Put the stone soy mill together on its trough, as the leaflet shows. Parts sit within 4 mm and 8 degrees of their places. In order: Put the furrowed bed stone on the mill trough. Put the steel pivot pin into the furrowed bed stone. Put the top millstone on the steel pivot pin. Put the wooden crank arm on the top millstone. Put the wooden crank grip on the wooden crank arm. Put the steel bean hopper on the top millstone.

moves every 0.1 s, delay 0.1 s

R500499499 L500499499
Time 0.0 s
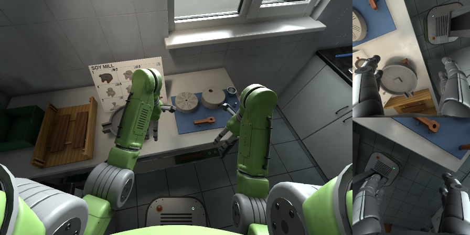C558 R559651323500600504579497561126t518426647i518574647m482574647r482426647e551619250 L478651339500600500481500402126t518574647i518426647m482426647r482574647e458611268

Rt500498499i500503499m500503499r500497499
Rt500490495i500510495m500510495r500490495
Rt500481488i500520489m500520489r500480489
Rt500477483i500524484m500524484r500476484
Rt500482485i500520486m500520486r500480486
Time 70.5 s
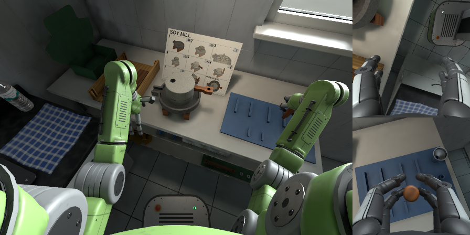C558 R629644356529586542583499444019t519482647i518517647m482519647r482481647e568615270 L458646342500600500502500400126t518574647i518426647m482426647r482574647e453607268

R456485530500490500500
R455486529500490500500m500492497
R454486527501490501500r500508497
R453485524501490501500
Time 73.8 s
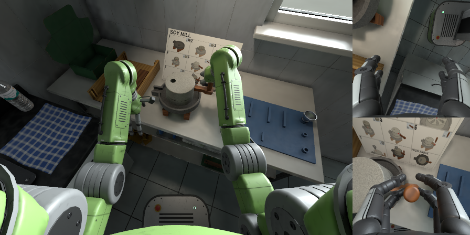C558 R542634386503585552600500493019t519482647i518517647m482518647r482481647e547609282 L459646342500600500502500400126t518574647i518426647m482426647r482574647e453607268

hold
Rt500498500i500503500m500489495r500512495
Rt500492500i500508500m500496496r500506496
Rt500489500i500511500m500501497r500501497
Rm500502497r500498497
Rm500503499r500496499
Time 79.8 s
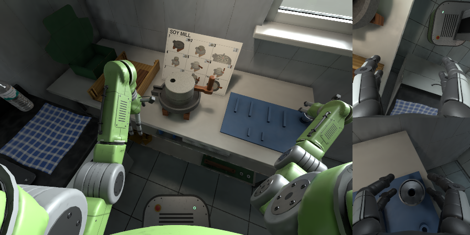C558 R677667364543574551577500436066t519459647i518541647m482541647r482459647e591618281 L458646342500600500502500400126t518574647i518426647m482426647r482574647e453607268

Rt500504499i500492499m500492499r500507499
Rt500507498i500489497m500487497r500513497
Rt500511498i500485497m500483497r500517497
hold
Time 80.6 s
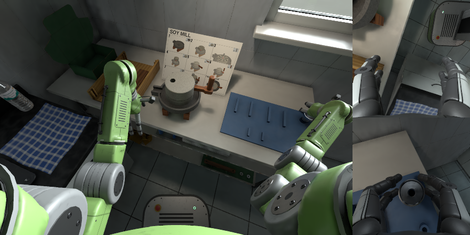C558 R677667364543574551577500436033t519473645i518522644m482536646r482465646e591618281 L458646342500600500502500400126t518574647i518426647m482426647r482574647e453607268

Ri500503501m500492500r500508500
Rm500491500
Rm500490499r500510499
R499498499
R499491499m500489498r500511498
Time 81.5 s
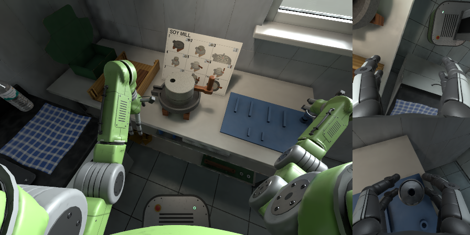C558 R676661364543574551577500436045t519469646i518531647m482535647r482465647e591617281 L458646342500600500502500400126t518574647i518426647m482426647r482574647e452607268

R463466511500497500500m500485497e483502501
R455468514500496500500m500484497r500516497e481503501
R452472516500494500500r500517496e481502502
R450476516500493500500m500483496
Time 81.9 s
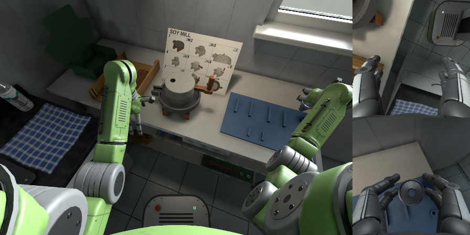C558 R660646369541574554580500440045t519469646i518531647m482535647r482465647e584617281 L458646342500600500502500400126t518574647i518426647m482426647r482574647e453607268

R449478515500492500500m500482496r500518496
R448478514500491501500r500519496
R448478513500491501500m500481495
R448478513500492501500m500480495r500520495
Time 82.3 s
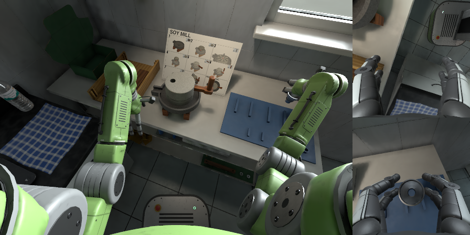C558 R640637375534574558586500449045t519469646i518531647m482535647r482465647e576618280 L458646342500600500502500400126t518574647i518426647m482426647r482574647e453607268

R448478513500492500500r500521495
R448478513500491500500m500479495
R448479512499491501500r500522494
R448478511499492501500m500478494r500523494
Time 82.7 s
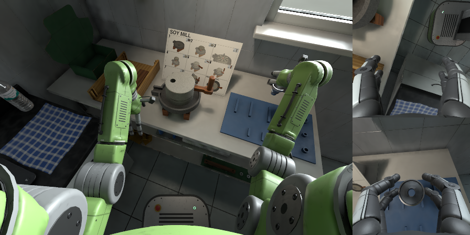C558 R619629381528574562591500459045t519469646i518531647m482535647r482465647e569617281 L458646342500600500502500400126t518574647i518426647m482426647r482574647e453607268

R448478510500492500500m500477494
R447478510500491500500r500524494
R448479509500491501500m500476494e487493507
R448478509500492501500m500475493r500525493e488493509
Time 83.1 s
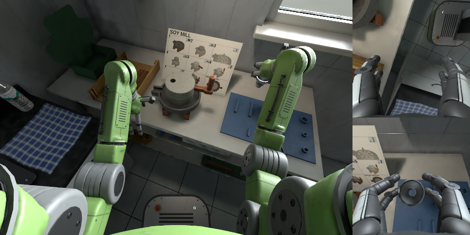C558 R597620386521574564595499470045t519469646i518531647m482535647r482465647e563614282 L458646342500600500502500400126t518574647i518426647m482426647r482574647e453607268

R448478509500492500500r500526493e487492509
R448479508500492500500m500474493e486491510
R448480507500491501500m500473493r500527492
R448479506500491501500r500528492
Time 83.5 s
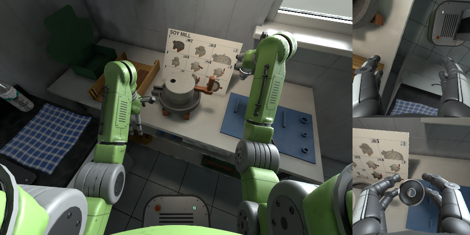C558 R575612389513574566598499481045t519469646i518531647m482535647r482465647e558611285 L458647342500600500502500400126t518574647i518426647m482426647r482574647e453607268

R447480506500492500500m500472493
R447482506500492500500m500472492r500529491
R446483506500492501500m500471492
R446485505500491501500r500530491
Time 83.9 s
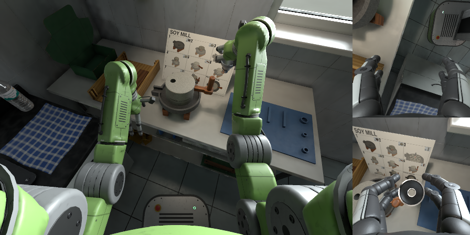C558 R553604392505574567600499492045t519469646i518531647m482535647r482466647e551606289 L459646342500600500502500400126t518574647i518426647m482426647r482574647e453607268

R446486504500492500500m500470491
R446488503500492500500m500469491r500531491
R445491502500492500500r500532490
R445496502500491501500m500468491e480496507
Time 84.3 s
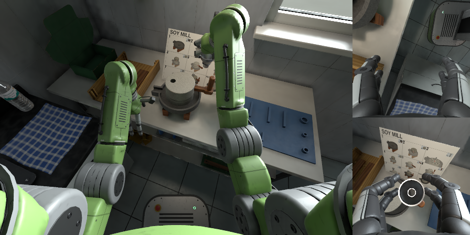C558 R531599394498574567600499504045t519469646i518531647m482535647r482466647e543601292 L459647342500600500502500400126t518574647i518426647m482426647r482574647e453607268

R445501502501491501500m500468490r500533490e480499506
R446510502500492501500m500467490e480502503
R450518501500494500500m500466490r500534489e482506501 Le500499501
R460528500501495500500
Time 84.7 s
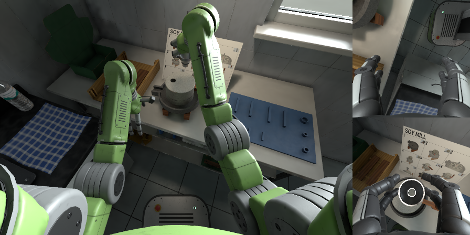C558 R508601396490574566599500515045t519469646i518531647m482534647r482466647e535599295 L459646342500600500502500400126t518574647i518426647m482426647r482574647e453607268

R470535499501496500500m500465489r500535489
R482535499r500535488
R492530499500499501500m500464489r500536488
R498521499m500464488
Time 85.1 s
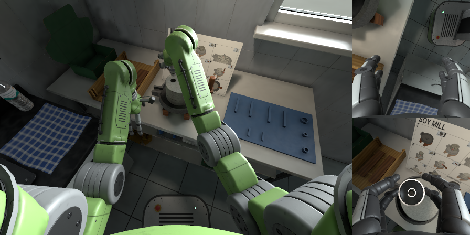C558 R496615396488574566598499519045t519469646i518531647m482534647r482466647e531605293 L459646342500600500502500400126t518574647i518426647m482426647r482574647e453607268

R500515499m500463488r500537488
R500506499r500537487
Rm500462488r500538487
Rm500462487
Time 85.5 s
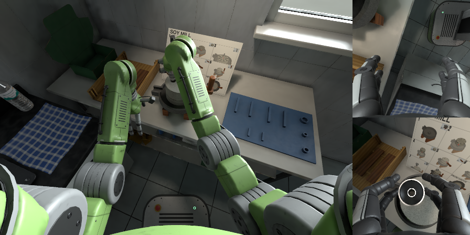C558 R496620396487574566598500519045t519469646i518531647m482534647r482466647e531609291 L459646342500600500502500400126t518574647i518426647m482426647r482574647e453607268

Rm500461487r500539486
Rm500461486
Rr500540486
R502499499r500540485
Rm500460486
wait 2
R501501498m500460485
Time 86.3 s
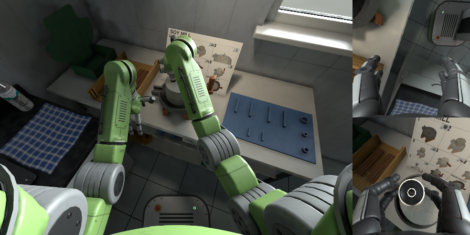C558 R496620396487574566598500519045t519469646i518531647m482534647r482466647e531609291 L459646342500600500502500400126t518574647i518426647m482426647r482574647e453607268

R502503498499499500500
R502506498
R501507499499500499500
R501510499
